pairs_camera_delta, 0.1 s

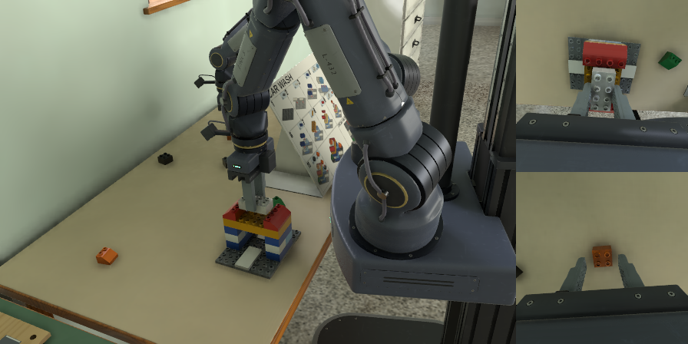R -86 -147 1482, 7 87 49, 11 -50 86, 48. L -5 57 948, 7 87 49, 46 -46 76, 30. Base. Camera 639, -7 -87 -49

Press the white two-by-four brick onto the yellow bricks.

R: position x=+0 y=+0 z=+0 | L: position x=-1 y=+2 z=+2 grip=-30 | base forward=+0 left=+0 turn_left=+0.0
